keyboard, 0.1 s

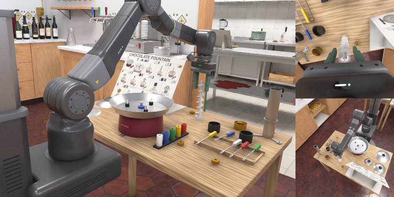R 260 298 1203, 0 100 0, -65 0 76, 52. Base. Camera 1219, 1 29 96, 100 -3 0

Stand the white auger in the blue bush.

> x40
